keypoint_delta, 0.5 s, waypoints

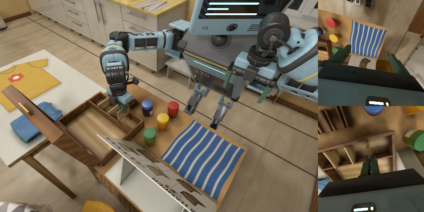R -161 638 542, -1 100 0, 78 1 -62, 4. L 290 411 438, 0 100 0, 79 0 -62, 110. Base. Camera 757, 1 75 67, 100 -2 0

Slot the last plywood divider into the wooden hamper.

R501511500503500498496500503 L500500500 B500500500
